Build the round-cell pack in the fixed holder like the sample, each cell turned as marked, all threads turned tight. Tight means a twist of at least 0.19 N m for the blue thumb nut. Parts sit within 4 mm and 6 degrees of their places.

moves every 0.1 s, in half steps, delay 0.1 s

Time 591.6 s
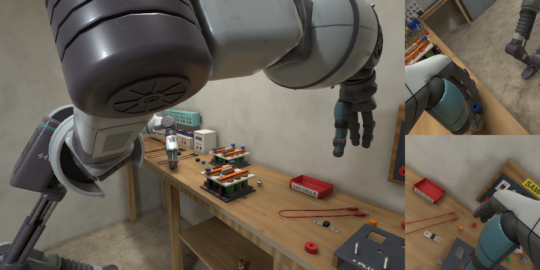C512 R594539386500600501578500562119t521486652i530630654m506630655e485490299 L451610558499600501465499594039t522472654i534412655m509412655e337548591

L500510500t500498500i500503500m500502500
L500506500t500494500i500507500m500505500
Lt500491500i500509500m500508500
Lt500489500m500510500
Lt500495500i500507500m500505500
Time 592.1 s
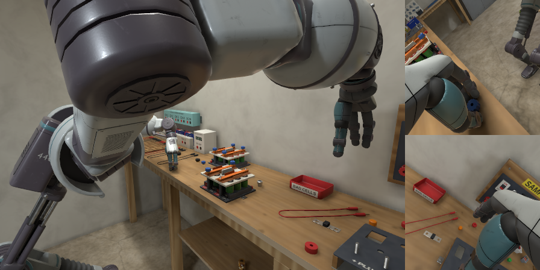C512 R594539386500600501578500562119t521486652i530630654m506630655e485490299 L451612558499600501465499594023t522463654i534420655m509420655e337548591

Lt500495500m500505500
Lt500497499i499503499m500501499
Lt501491497i499504498m500503498
Lt502486496i498506498m500505498
Lt502486496i499507498
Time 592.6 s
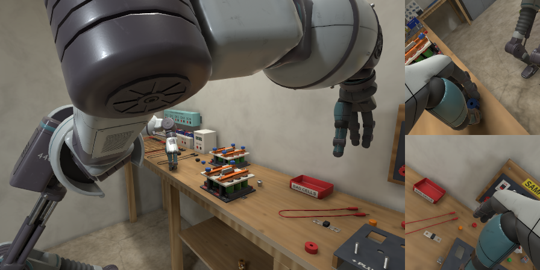C512 R594539386500600501578500562119t521486652i530630654m506630655e485490299 L451612558499600501465499594017t521460653i534422655m509423654e337548591

L502490496500498500500t501492497i499505498m500503499
L506476491500494500500t501492498
L518456474500486500500
L532442456500478500500i499505499e511476505
L548436437500470500500
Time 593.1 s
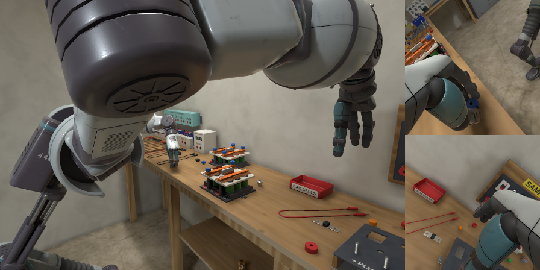C512 R594539386500600501578500562119t521486652i530630654m506630655e485490299 L454605554499600501458499591017t521460653i534422654m509423654e337547592

L559440422500464500500
L565448410499462498500t502490497i499506498m499504498
L567454409499462498500t502488496i499507498m499505498e560476511
L569460408499462498500e571466510
L569464405500462497500
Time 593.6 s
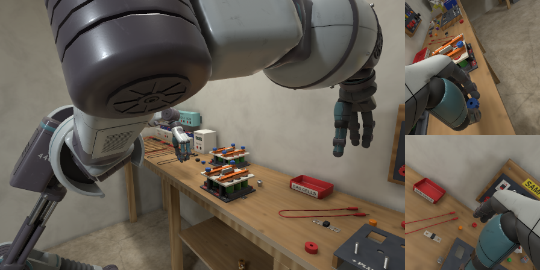C512 R594539386500600501578500562119t521486652i530630654m506630655e485490299 L472590530498600501428498569016t522460653i534422655m508423654e354539594

L570468402500462497500i499508498
L572470402499462498500e612464497
Re500502500 L572472402499460498500e619458490
L572474402500460497500e629460483
L574476401500462497500e638460471
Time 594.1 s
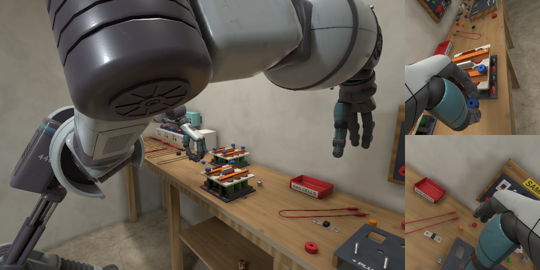C512 R594539386500600501578500562119t521486652i530630654m506630655e485491299 L489582506498600500409498542016t522460652i534423655m508423654e378531594

L571486401500462497500e642464460
L574488401500462497500e646460445
L574496401502462499500e646468438
L569506408502464499500e640480427
L560516416500466497500e621488429
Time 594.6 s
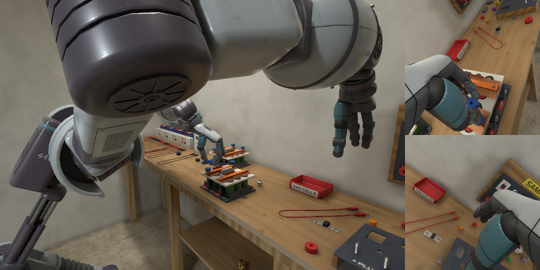C512 R594539386500600501578500562119t521486652i530630654m506630655e485490299 L511579478498600500400498505016t522460652i534423655m508423654e424519577

L543524441500474497500
L527520466502482499500
L511514485
Lt501493498i498506498m500502499
hold
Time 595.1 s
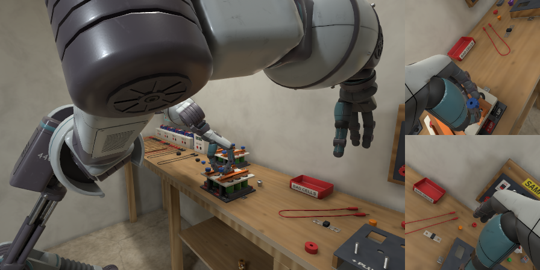C512 R594539386500600501578500562119t521486652i530630654m506630655e485490299 L517584469499600500400499491016t521460653i534423655m508423654e437519568

hold
L500504500499500498500
L500508500498500497500
L497514502498500497500
L496518501498500497500
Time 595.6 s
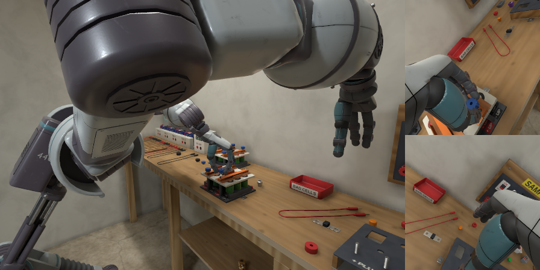C512 R594539386500600501578500562119t521486652i530630654m506630655e485490299 L517585469500600499400500491017t521460653i533423655m508423653e437521569

L496518501499500496500
L498516501
L500512500
L500510500t502491498
Le501498502
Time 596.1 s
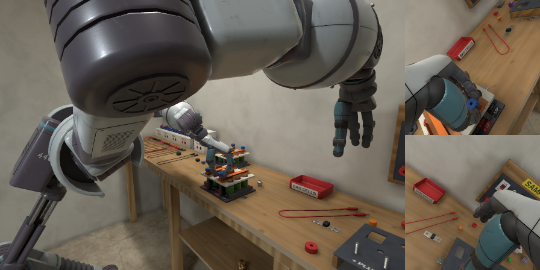C512 R594539386500600501578500562119t521486652i530630654m506630655e485490299 L516589469502600498400502491017t521461653i533423654m508424653e436524570

Lt502490498
Lt502489497i499506498m500503500
Lt502487497i499507498
L501502502500502500500
L501502502500516500500m500503499
L501504502500534500500
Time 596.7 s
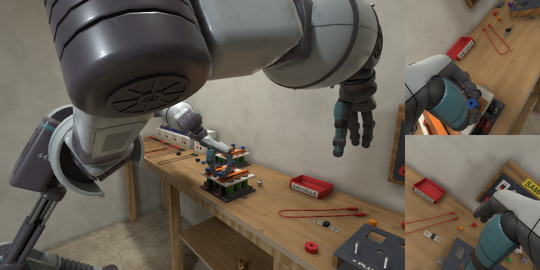C512 R594539386500600501578500562119t521486652i530630654m506630655e485490299 L516589469503600498400502491016t521460653i533423654m508424654e436524570

L502504503498554501500e463510527
L504504502498570501500
L504504502500574500500e468496521
L504504502498572501500e479494513
L504502499498568501500
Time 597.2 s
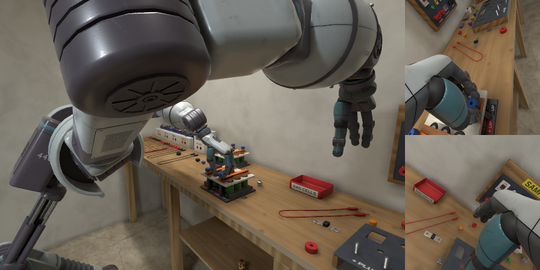C512 R594539386500600501578499562119t521486652i530630654m506630655e485490299 L516589469501600499409502541016t522460653i533423654m508424654e428525576

L506502501497566500500
L506504501498566501500
L504502499498568501500
L504502499498572501500t500488496e536554481
L505504496498576501500
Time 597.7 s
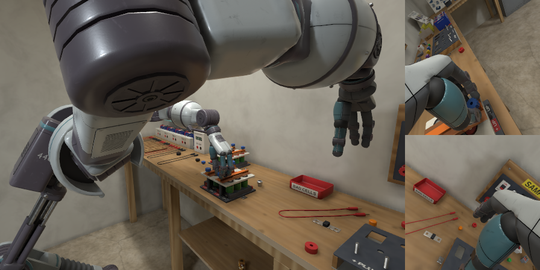C512 R594539386500600501578499562119t521486652i530630654m506630655e485490299 L517589469500600498455501589016t522460653i533423655m508424654e432536575

L505502496500580500500
L503502498500582500500e561540455
L505502496501580502500
L504502495501566502500e556512451
L502502496501548502500
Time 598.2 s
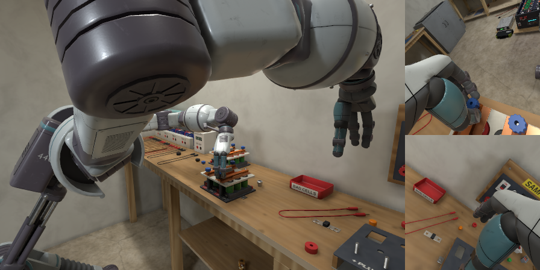C512 R594539386500600501578500562119t521486652i530630654m506630655e485490299 L517589469499600499519501598016t522460653i533423655m508424654e444545566

L500502497501528502500
Lt500490497i499506498m500502499
L499498496496502501500t500496499i500502499m500501500
L497494492490500500500t500501500i500499500m500499500
L496492491488496501500
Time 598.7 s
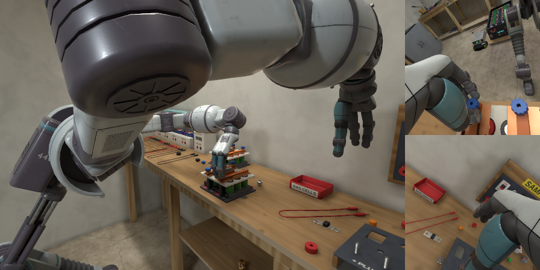C512 R594539386500600501578500562119t521486652i530630654m506630655e485490299 L517589469498600497541503591018t522462653i534423654m508424654e448548562

L496492491488492504500i500498500m500498500
L497494490486486505500t500497499i500498500m500498500
L497494490484480505500t500498499i500497500m500497500e479518518
L497494490488478504500t500499498i500493500m500493500
L496494488494478502500t500502499i500491501m500490501
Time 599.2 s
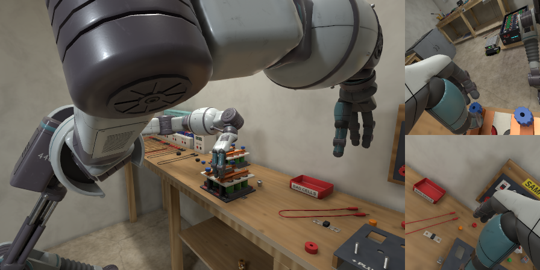C512 R594539386500600501578500562119t521486652i530630654m506630655e485490299 L517588467496599486531514594029t522471654i534420654m508422654e445551565

L498494484497478500500t501505499i500489501m500488501
L498496484497476500500t501507499i500489500m500488501
L499496486497476500500t501508499i500489500m501488500
L499496488499478498500t501510499i500489500m501488500
L502496489500478500500t502511499i500489500m500489500e483482515
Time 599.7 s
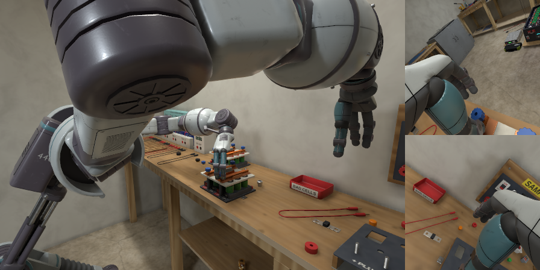C512 R594539386500600501578500562119t521486652i530630654m506630655e485490299 L517587464499598483509517598062t520486653i534403655m509403655e439552569

L502496489498478501500t502513499i500489500m500489500
L505496489499480498500t501511500i500489500m500489500
L504498492499486498500t500508501i500489500m500489500
L502498496500492500500t499507502i500489500m500489500
Lt499507501i500489500m500489500
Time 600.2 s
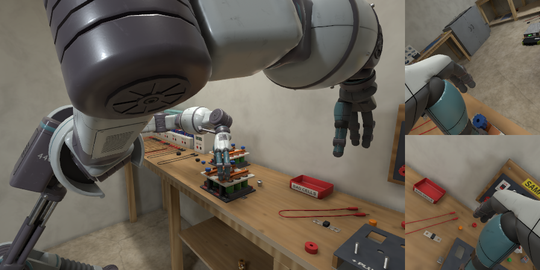C512 R594539386500600501578500562119t521486652i530630654m506630655e485490299 L518586461502598483492518598096t522502653i534385655m509385655e437548571

hold
hold
L500502493
L501502484498502501500
L515502474
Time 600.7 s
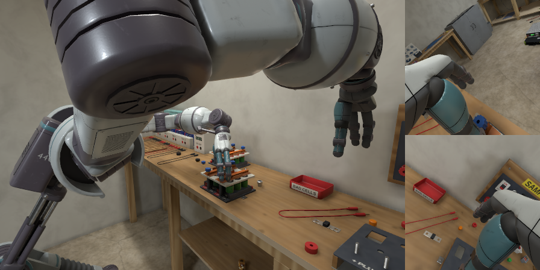C512 R594539386500600501578500562119t521486652i530630654m506630655e485490299 L518586460502598482492518598111t521508653i534376655m509376655e438549571

L531500468
L525500459e534490472
L510500456
L486500461t502493502
L468500469
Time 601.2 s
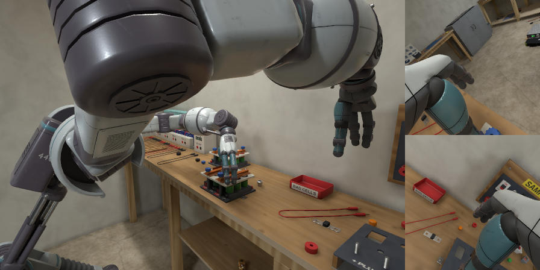C512 R594539386500600501578500562119t521486652i530630654m506630655e485490299 L522586451501598482493518598116t517512652i534376655m509376655e445548565

L459500491t508494502
L457500512t511498502
L471500531t511503501e467496526
L489500543t506506499
L512500541t502510498
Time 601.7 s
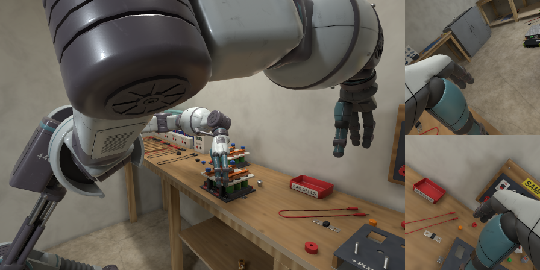C512 R594539386500600501578499562119t521486652i530630654m506630655e485490298 L514586451502598482493518598102t524499656i534376655m509376655e441548568

L530502530t498508498
L540502508t497507498
L541500488t491504498e531496475
L528500470e533492474
L512500459t490493501e528494477
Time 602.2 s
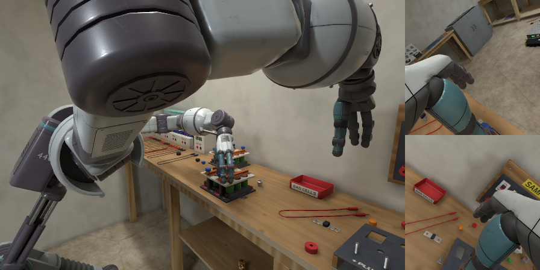C512 R594539387500600501578500562119t521486652i530630654m506630655e485490299 L521586456501598482492518598119t527518651i534376655m509376655e443548566

L488500459t494489502e513492491
L469498468t499487503
L457498489t505490503
L455500510t510495503
L471500531t511501502
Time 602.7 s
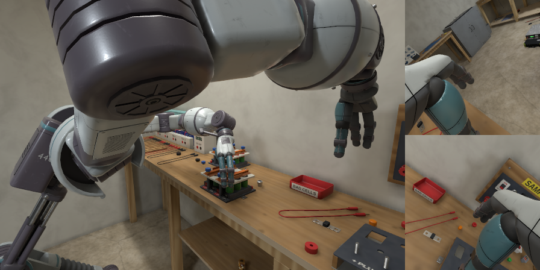C512 R594539386500600501578500562119t521486652i530630654m506630655e485490298 L517586449502598482494518598104t513500653i534376655m509376655e443547567

L489502543t510507500
L512502541t505512499e484500512
L531502532t499514497
L541500512t495511497
L542502489t490506498
